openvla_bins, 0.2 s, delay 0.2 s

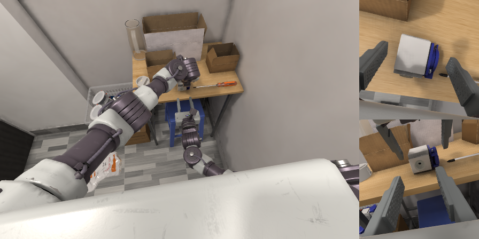R 23 -103 782, -12 -86 49, 99 -11 6, 50. L 21 -203 818, -7 -7 100, 99 -11 6, 95. Camera 1409, 0 -49 -87

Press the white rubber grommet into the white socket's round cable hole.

128 128 128 128 128 128 123 129 124 105 128 128 128 234
